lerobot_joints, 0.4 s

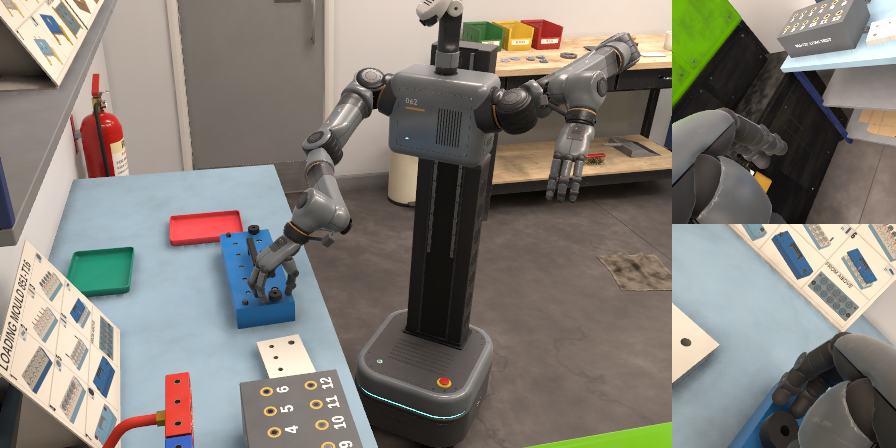R joints 66 18 -56 48 26 -77 81, 772 -130 76, 2 0 -100, 79 -61 1, 43, tips 16 16 123, 26 76 125, 6 75 125, -13 40 66. L joints 62 142 -51 138 112 -49 28, 424 405 330, -1 0 -100, -100 -7 1, 96, tips 17 13 122, 29 -106 123, 6 -107 125, -18 -107 121. Torso joints 643. Base. Camera 1854 582 928, -79 -41 -46, -46 89 1
{"right_j1.pos": 65.7, "right_j2.pos": 17.8, "right_j3.pos": -55.6, "right_j4.pos": 48.2, "right_j5.pos": 25.6, "right_j6.pos": -77.2, "right_j7.pos": 81.4, "right_grip.pos": 45, "right_thumb_x.pos": 16.1, "right_thumb_y.pos": 15.5, "right_thumb_z.pos": 123.4, "right_index_x.pos": 26.1, "right_index_y.pos": 75.6, "right_index_z.pos": 124.8, "right_middle_x.pos": 5.6, "right_middle_y.pos": 75.2, "right_middle_z.pos": 124.5, "right_ring_x.pos": -13.1, "right_ring_y.pos": 40.5, "right_ring_z.pos": 65.9, "left_j1.pos": 61.9, "left_j2.pos": 142.1, "left_j3.pos": -51.2, "left_j4.pos": 138.0, "left_j5.pos": 111.6, "left_j6.pos": -49.3, "left_j7.pos": 28.0, "left_grip.pos": 100, "left_thumb_x.pos": 16.9, "left_thumb_y.pos": 12.7, "left_thumb_z.pos": 122.0, "left_index_x.pos": 29.1, "left_index_y.pos": -106.0, "left_index_z.pos": 123.5, "left_middle_x.pos": 5.6, "left_middle_y.pos": -106.9, "left_middle_z.pos": 124.6, "left_ring_x.pos": -18.0, "left_ring_y.pos": -107.0, "left_ring_z.pos": 121.0, "t1.pos": 642.7, "forward.pos": 0.0, "left.pos": 0.0, "turn_left.pos": 0.0}

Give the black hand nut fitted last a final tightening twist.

{"right_j1.pos": 65.6, "right_j2.pos": 18.1, "right_j3.pos": -55.4, "right_j4.pos": 48.9, "right_j5.pos": 25.5, "right_j6.pos": -77.8, "right_j7.pos": 81.5, "right_grip.pos": 42, "right_thumb_x.pos": 17.0, "right_thumb_y.pos": 18.3, "right_thumb_z.pos": 123.4, "right_index_x.pos": 26.5, "right_index_y.pos": 75.4, "right_index_z.pos": 124.9, "right_middle_x.pos": 5.6, "right_middle_y.pos": 74.8, "right_middle_z.pos": 124.5, "right_ring_x.pos": -13.4, "right_ring_y.pos": 40.8, "right_ring_z.pos": 65.9, "left_j1.pos": 61.8, "left_j2.pos": 142.0, "left_j3.pos": -51.2, "left_j4.pos": 138.0, "left_j5.pos": 111.5, "left_j6.pos": -49.3, "left_j7.pos": 28.1, "left_grip.pos": 100, "left_thumb_x.pos": 16.9, "left_thumb_y.pos": 12.7, "left_thumb_z.pos": 122.0, "left_index_x.pos": 29.1, "left_index_y.pos": -106.0, "left_index_z.pos": 123.5, "left_middle_x.pos": 5.6, "left_middle_y.pos": -106.9, "left_middle_z.pos": 124.6, "left_ring_x.pos": -18.0, "left_ring_y.pos": -107.0, "left_ring_z.pos": 121.0, "t1.pos": 642.8, "forward.pos": 0.0, "left.pos": 0.0, "turn_left.pos": 0.0}
